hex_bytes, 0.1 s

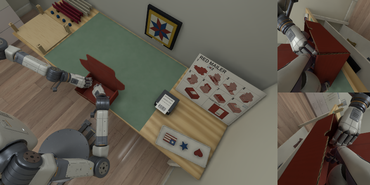R -191 1021 421, 28 87 40, -77 -5 64, 75, tips 10 1 124, 18 92 125, 4 91 125, -12 93 122, -28 94 108. L -304 1004 500, 33 77 55, -83 -4 56, 20, tips 14 -33 123, 20 -69 125, 4 -66 124, -12 -65 121, -27 -67 109. Base. Camera 1837, 5 92 39, 100 -5 0

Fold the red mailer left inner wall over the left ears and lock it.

8008008008008008003F880080D80D8008008008008008008008008008008008007EF8097E981D7FE7EEF77800800800800800800800800800800800800800800800800800800
